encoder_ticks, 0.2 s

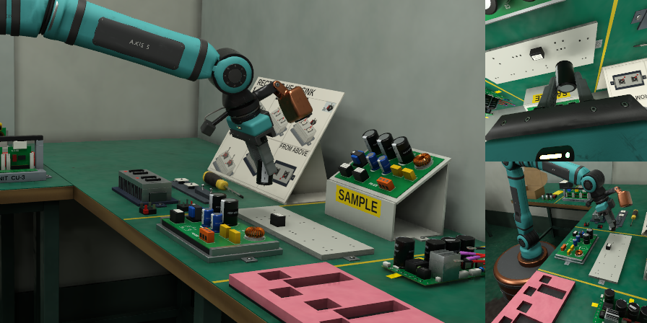R joints 30 1 104 7 49 -14, 675 -332 124, 41 -13 -90, 33 95 1, 33. Camera -610 -1416 442, 73 66 -18, 67 -74 4
2391,2065,3235,2128,2605,1884,33

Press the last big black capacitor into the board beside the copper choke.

2405,2022,3281,1954,2602,2255,0
